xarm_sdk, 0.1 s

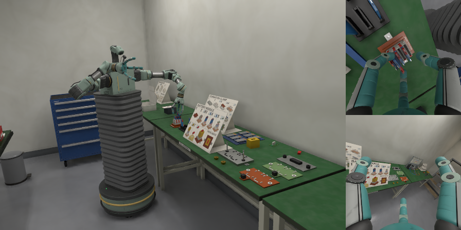R 504 -242 1388, 94 32 -7, 33 -94 3, 142, tips 0 -82 147, 71 41 147, -71 41 147. L 425 327 924, -13 -23 -97, -49 -83 26, 52, tips 0 40 146, 27 -16 152, -27 -15 152. Base. Camera 1825 -1607 1504, -58 78 -24, 81 59 -6
right.set_servo_cartesian([503.8, -242.4, 1387.9, 155.4, -85.5, 43.6])
right.set_gripper_position(850)
right.move_thumb(0.0, -81.8, 146.7)
right.move_index(70.7, 40.8, 146.7)
right.move_middle(-70.7, 40.8, 146.7)
left.set_servo_cartesian([425.4, 327.3, 924.0, 164.8, -0.2, -30.7])
left.set_gripper_position(313)
left.move_thumb(0.0, 39.8, 146.5)
left.move_index(27.1, -15.7, 152.2)
left.move_middle(-27.3, -15.4, 152.2)
base.move(0.0, 0.0, 0.0)

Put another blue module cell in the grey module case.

right.set_servo_cartesian([504.3, -242.2, 1387.8, 155.3, -85.5, 43.7])
left.set_servo_cartesian([427.0, 328.7, 901.6, 163.7, -0.3, -31.0])
left.set_gripper_position(224)
left.move_thumb(0.0, 40.5, 147.2)
left.move_index(22.5, -15.0, 151.4)
left.move_middle(-22.7, -14.5, 151.3)
